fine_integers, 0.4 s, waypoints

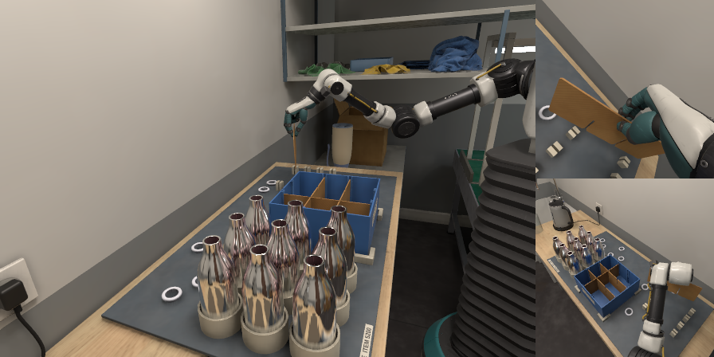R 579 -591 1132, 10 -7 -99, 83 -54 12, 0, tips 15 42 123, 24 52 125, 6 52 125, -10 42 56, -22 41 51. Base. Camera 1222 406 1409, -43 -83 -36, -88 48 -5
57890,-59125,113174,26672,14392,825,0,1513,4176,12309,2385,5246,12508,627,5249,12503,-1029,4189,5642,-2153,4062,5131,0,0,0

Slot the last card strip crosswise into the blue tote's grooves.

59500,-52025,116174,24138,18571,1086,0,2489,9033,8292,1607,2411,10796,329,2434,10493,-1055,4212,5619,-2107,4063,5109,-25,-33,6
